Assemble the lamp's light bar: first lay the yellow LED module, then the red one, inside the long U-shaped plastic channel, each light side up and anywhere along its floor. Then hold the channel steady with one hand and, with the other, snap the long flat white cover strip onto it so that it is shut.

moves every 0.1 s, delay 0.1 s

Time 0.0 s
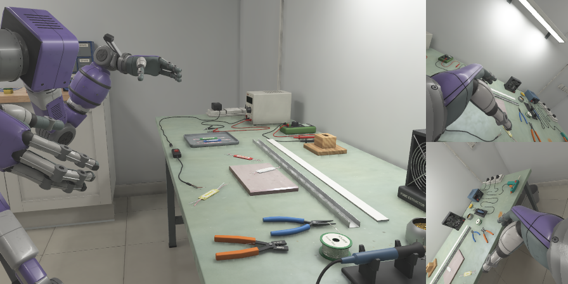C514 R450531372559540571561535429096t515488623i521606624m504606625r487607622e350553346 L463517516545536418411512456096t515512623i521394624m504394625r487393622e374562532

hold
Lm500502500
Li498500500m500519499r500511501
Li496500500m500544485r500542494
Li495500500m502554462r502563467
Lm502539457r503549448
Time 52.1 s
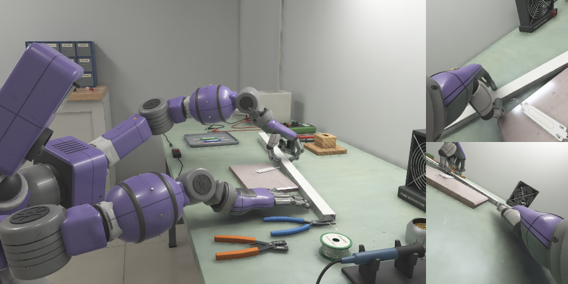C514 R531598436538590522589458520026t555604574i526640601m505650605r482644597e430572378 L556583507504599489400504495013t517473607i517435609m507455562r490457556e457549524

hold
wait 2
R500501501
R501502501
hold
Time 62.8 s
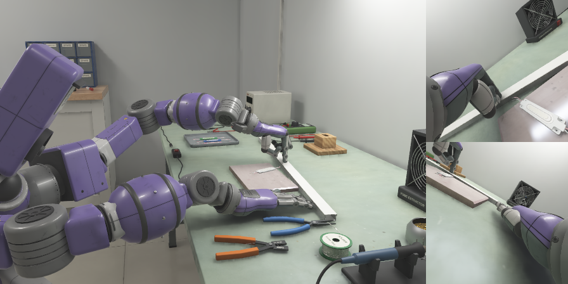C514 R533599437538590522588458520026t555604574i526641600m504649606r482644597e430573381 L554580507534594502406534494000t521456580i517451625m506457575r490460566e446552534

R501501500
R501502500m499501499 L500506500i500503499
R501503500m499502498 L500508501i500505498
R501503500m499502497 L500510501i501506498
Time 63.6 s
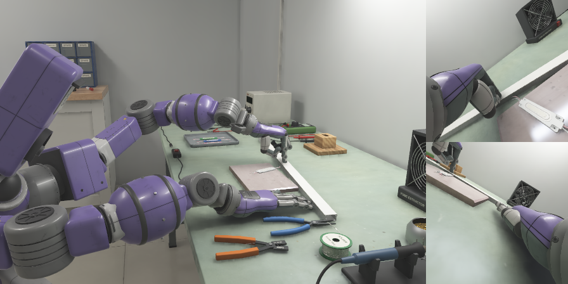C514 R533599437538590522588457520027t555604574i526641600m504651604r482644597e431574381 L554581507536593501407536494000t521456580i517450625m506457575r490460566e445552535

R502503500m499499502 L500516501i501505498
Rm499495507 L500516500
Rm499494507 Li501506498
Rm499494507
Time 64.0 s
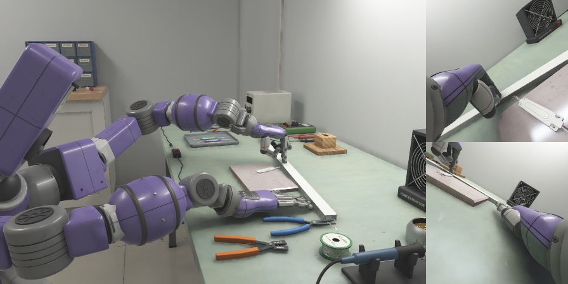C514 R533599437539589523588456520027t555604574i526641600m504650606r482644597e431574381 L554581507536593501407536494000t521456580i517450625m506457575r490460566e445552535

Rm499494506 Li501507498
hold
R500503500m499496503 L502513501
R498502500m498499500 L502508501
R495500499m499501497 L502502501i501509497
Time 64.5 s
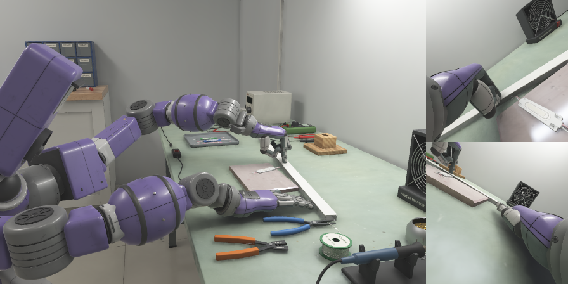C514 R533599437539589523588456520026t555604574i526641600m504649607r482644597e431574381 L554581507536593501407536494000t521456580i517449625m506457575r490460566e445552535

R493496499 L501493500
R491492498m500499500 L498481500501499500500i501507497
R488488498m501500501 L495471500501499498500i500501500
R485482497 L488468499502500496500i499497501
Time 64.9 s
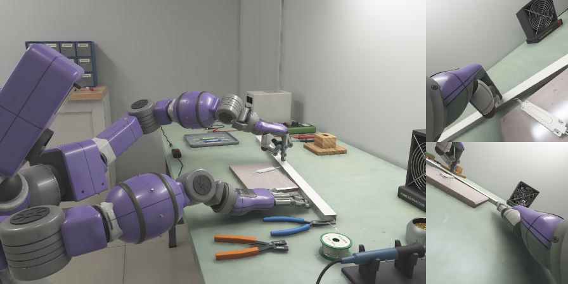C514 R531598436538590522588458520026t555604574i526641600m503650604r482644597e430572377 L554577507534594502406534494000t521456580i518457623m506457575r490460566e446550534

R483477497 L482469498504500495500
R482474497 L478471498505499494500i499496502e478485503
R482473496499500501500 L478474497504499494500e477486503
R482474495498500502500 L479478498504500495500
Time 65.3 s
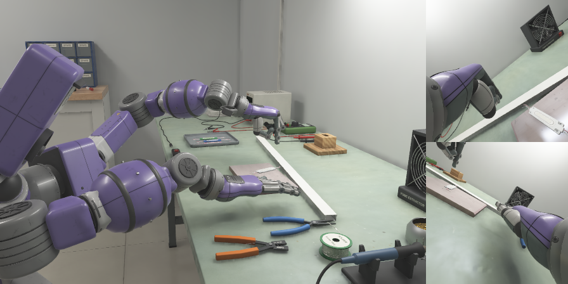C514 R524589435538590522588458520027t555604574i526641600m504650605r482644597e427566371 L547564507541591507409542495000t521456580i517453624m506457575r490460566e439545535

R481474495497499502500 L481481498504500495500
R481474494497499502500 L488488499
R482474493497500502500
R484477494497500503500 L500500500
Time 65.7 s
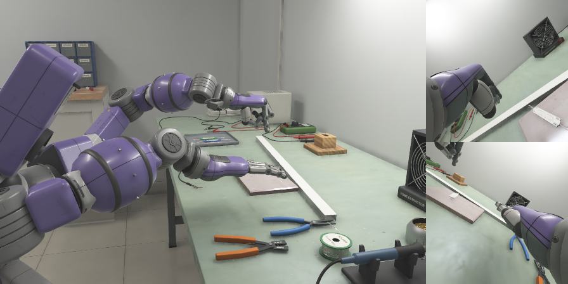C514 R516577433536591519589460522027t555604574i526641600m504650605r482644597e424559366 L540556506548587511412548497000t521456580i517454624m506457575r490460566e431542536

R486481495e491481496
R491489497499500501500
hold
R500500500
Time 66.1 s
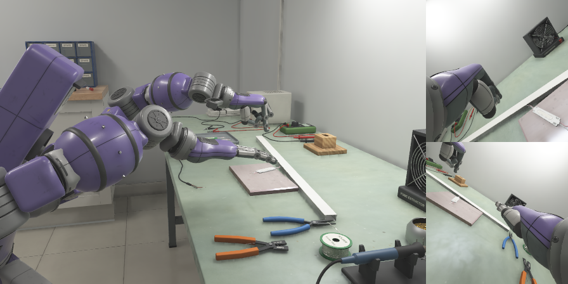C514 R510569431534593516590463523027t555604574i526641600m504650605r482644597e420552365 L540556506547587511412548497000t521456580i517454624m506457575r490460566e431542536

hold
hold
hold
Lt500500502i499496501
Lt500501515i498481504m500499511r500501505
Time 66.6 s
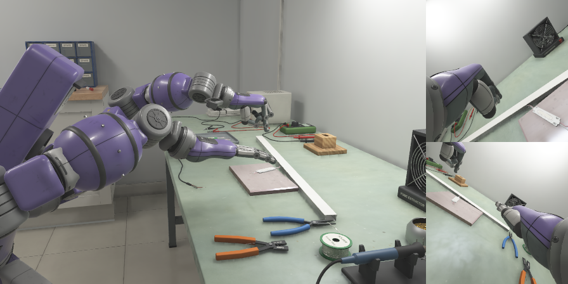C514 R510569431533593516590464523027t555604574i526641600m504650605r482644597e420551365 L540556506547587511412548497000t521456580i517453624m506457575r490460566e431542536

Lt497517537i499463505m499490532r499499525
Lt495544540i503450500m498462546r498473550
Lt495553524i502459497m498441536r498445548
Lt497537506i504475496m499450516r498438525
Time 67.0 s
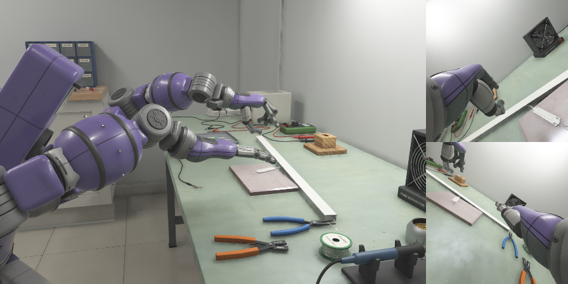C514 R510569431533593516590464523027t555604574i526641600m504650605r482644597e420551365 L540556506547587511412548497047t517485623i518412628m504433618r489447609e431542536

Lt499517498i503488496r500467505
Lm500491499r500483498
Li501498499r500493498
Lt500501500
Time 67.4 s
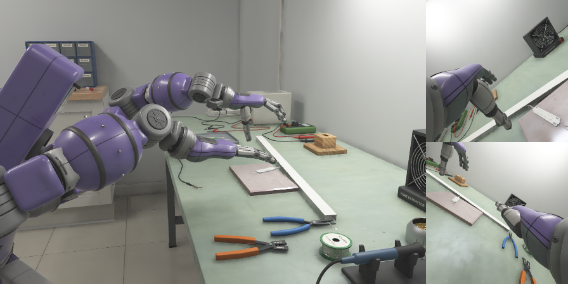C514 R510569431533593516590464523027t555604574i526641600m504650605r482644597e420551365 L540556506547587511412548497096t515511623i521395624m504394626r488396623e431542536

hold
hold
hold
hold
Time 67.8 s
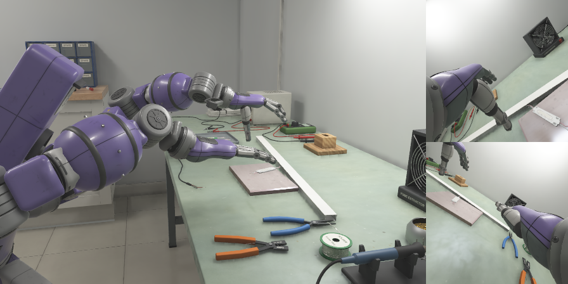C514 R510569431533593516590464523027t555604574i526641600m504650605r482644597e420551365 L540556506547587511412548497096t515512623i521395624m504394625r488394621e431542536

hold
hold
hold
hold
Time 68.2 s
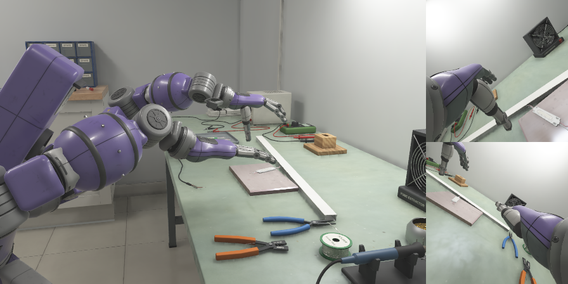C514 R510569431533593516590464523027t555604574i526641600m504650605r482644597e420551365 L540556506547587511412548497096t515512623i521395624m504394625r488393621e431542536

hold
hold
hold
hold
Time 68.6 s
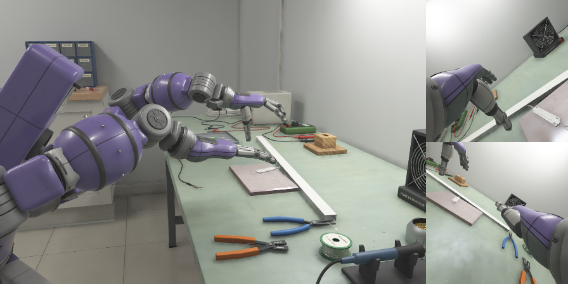C514 R510569431533593516590464523027t555604574i526641600m504650605r482644597e420551365 L540556506547587511412548497096t515512623i521395624m504394625r488393621e431542536

done
